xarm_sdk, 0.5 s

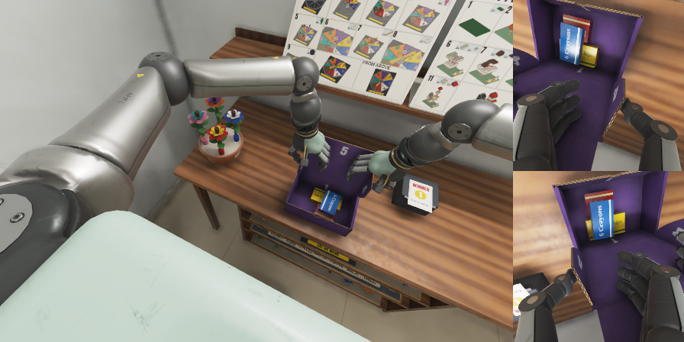R 593 -109 953, 17 22 -96, 8 97 24, 53, tips 0 -37 145, 23 34 147, 0 34 147, -23 32 146. L 591 64 949, 16 -21 -97, -12 97 -23, 53, tips 0 37 145, 23 -34 147, 0 -34 147, -23 -32 147. Base. Camera 122 32 1500, 52 26 -81, 44 -90 0
right.set_servo_cartesian([593.1, -108.8, 952.8, 166.1, 8.4, 173.0])
right.set_gripper_position(358)
right.move_thumb(0.0, -36.9, 144.8)
right.move_index(23.0, 33.8, 146.5)
right.move_middle(0.0, 33.9, 146.7)
right.move_ring(-23.0, 32.2, 146.3)
left.set_servo_cartesian([591.4, 64.4, 949.4, -166.8, 7.6, -171.4])
left.set_gripper_position(354)
left.move_thumb(0.0, 36.6, 145.3)
left.move_index(23.0, -33.7, 146.6)
left.move_middle(0.0, -33.7, 146.6)
left.move_ring(-23.0, -32.3, 146.6)
base.move(0.0, 0.0, 0.0)

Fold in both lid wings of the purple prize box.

right.set_servo_cartesian([592.8, -115.6, 952.0, 167.1, 11.8, 177.7])
right.set_gripper_position(327)
right.move_thumb(0.0, -32.5, 144.8)
right.move_index(23.0, 33.9, 146.4)
right.move_middle(0.0, 34.0, 146.7)
right.move_ring(-23.0, 33.5, 146.5)
left.set_servo_cartesian([590.6, 71.8, 948.8, -167.6, 11.1, -176.5])
left.set_gripper_position(326)
left.move_thumb(0.0, 32.5, 144.3)
left.move_index(23.0, -32.7, 146.6)
left.move_middle(0.0, -32.7, 146.6)
left.move_ring(-23.0, -34.7, 147.0)
base.move(0.0, 0.1, 0.0)
